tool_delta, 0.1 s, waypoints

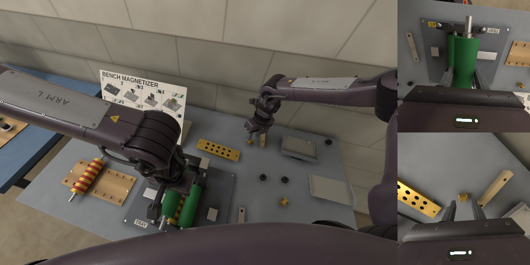R 255 627 432, 0 100 0, 93 0 37, 37. L -70 497 146, 0 100 0, -95 0 30, 47. Base. Camera 1511, 0 81 59, 100 0 0

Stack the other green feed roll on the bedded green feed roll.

R500500500 L501458539501500500490 B500500500
